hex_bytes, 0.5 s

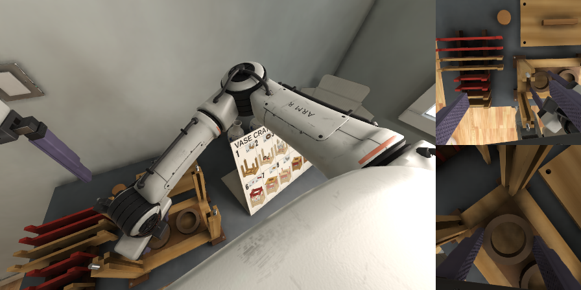R -190 508 109, -19 98 8, 37 0 93, 77. L -322 250 119, 0 100 0, 87 0 50, 128. Base. Head -30 47. Camera 580, 0 73 68, 100 0 0

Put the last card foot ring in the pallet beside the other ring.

7D97FF8B38008008006DB800800800800800800000800800800800800
